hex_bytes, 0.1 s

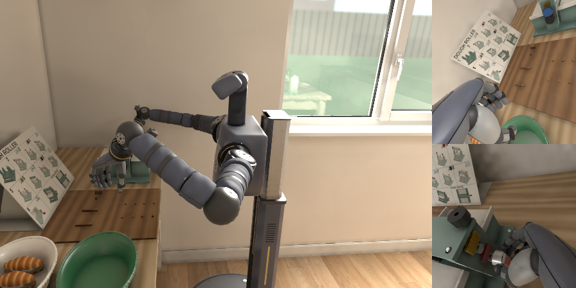R -435 643 1669, 24 64 -72, -96 24 -11, 20, tips 14 30 124, 20 65 126, 4 65 125, -12 59 122, -28 61 109. L -297 492 933, 0 100 -1, 82 0 -58, 40, tips 15 -20 124, 21 -74 125, 4 -74 125, -12 -75 122, -27 -77 109. Base. Camera 731, 1 34 94, 100 -4 0

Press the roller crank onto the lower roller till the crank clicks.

814803812800800800F26800800800800800800800800800800800800800800800800800800800800800971800800800800800800800800800800800800800800800800800800
